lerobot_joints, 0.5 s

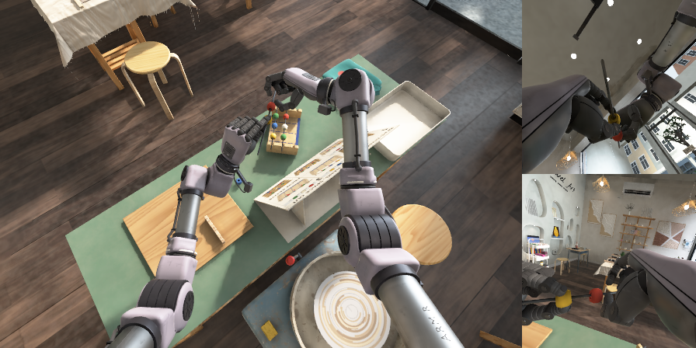R joints 47 -4 64 58 -71 -30, 700 -28 324, 2 67 -75, 71 52 48, 6, tips 15 32 108, 22 61 110, 5 44 73, -11 40 65, -27 38 59. L joints 23 -5 64 141 -60 -135, 624 -10 329, 75 -65 12, 14 -3 -99, 9, tips 16 -28 125, 21 -58 125, 5 -45 62, -12 -43 56, -28 -40 51. Torso joints 605. Base. Head 0 65. Camera 221 0 857, 43 0 -90, 0 -100 0
{"right_j1.pos": 47.4, "right_j2.pos": -3.7, "right_j3.pos": 64.3, "right_j4.pos": 58.3, "right_j5.pos": -71.3, "right_j6.pos": -29.5, "right_grip.pos": 6, "right_thumb_x.pos": 15.0, "right_thumb_y.pos": 31.6, "right_thumb_z.pos": 108.1, "right_index_x.pos": 22.1, "right_index_y.pos": 60.7, "right_index_z.pos": 109.5, "right_middle_x.pos": 5.0, "right_middle_y.pos": 43.7, "right_middle_z.pos": 73.2, "right_ring_x.pos": -11.4, "right_ring_y.pos": 40.4, "right_ring_z.pos": 64.9, "right_little_x.pos": -27.1, "right_little_y.pos": 37.7, "right_little_z.pos": 58.7, "left_j1.pos": 22.7, "left_j2.pos": -5.2, "left_j3.pos": 64.4, "left_j4.pos": 141.2, "left_j5.pos": -60.2, "left_j6.pos": -134.6, "left_grip.pos": 9, "left_thumb_x.pos": 16.1, "left_thumb_y.pos": -28.0, "left_thumb_z.pos": 124.7, "left_index_x.pos": 21.4, "left_index_y.pos": -58.4, "left_index_z.pos": 125.3, "left_middle_x.pos": 5.0, "left_middle_y.pos": -45.2, "left_middle_z.pos": 62.4, "left_ring_x.pos": -11.8, "left_ring_y.pos": -43.1, "left_ring_z.pos": 55.8, "left_little_x.pos": -27.7, "left_little_y.pos": -40.0, "left_little_z.pos": 51.3, "t1.pos": 605.3, "forward.pos": 0.0, "left.pos": 0.0, "turn_left.pos": 0.0, "pan.pos": 0.0, "tilt.pos": 64.6}

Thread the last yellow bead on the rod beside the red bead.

{"right_j1.pos": 47.1, "right_j2.pos": -3.2, "right_j3.pos": 66.2, "right_j4.pos": 58.4, "right_j5.pos": -72.3, "right_j6.pos": -28.3, "right_grip.pos": 6, "right_thumb_x.pos": 15.0, "right_thumb_y.pos": 30.9, "right_thumb_z.pos": 108.1, "right_index_x.pos": 22.3, "right_index_y.pos": 60.8, "right_index_z.pos": 109.5, "right_middle_x.pos": 5.0, "right_middle_y.pos": 43.7, "right_middle_z.pos": 73.9, "right_ring_x.pos": -11.4, "right_ring_y.pos": 40.4, "right_ring_z.pos": 65.4, "right_little_x.pos": -27.3, "right_little_y.pos": 37.6, "right_little_z.pos": 59.3, "left_j1.pos": 22.7, "left_j2.pos": -5.2, "left_j3.pos": 64.4, "left_j4.pos": 141.2, "left_j5.pos": -60.2, "left_j6.pos": -134.6, "left_grip.pos": 0, "left_thumb_x.pos": 17.7, "left_thumb_y.pos": -39.4, "left_thumb_z.pos": 121.6, "left_index_x.pos": 20.5, "left_index_y.pos": -48.7, "left_index_z.pos": 122.0, "left_middle_x.pos": 5.0, "left_middle_y.pos": -45.3, "left_middle_z.pos": 62.3, "left_ring_x.pos": -11.6, "left_ring_y.pos": -42.9, "left_ring_z.pos": 56.1, "left_little_x.pos": -27.5, "left_little_y.pos": -40.1, "left_little_z.pos": 51.2, "t1.pos": 605.3, "forward.pos": 0.0, "left.pos": 0.3, "turn_left.pos": 0.0, "pan.pos": 0.0, "tilt.pos": 64.6}
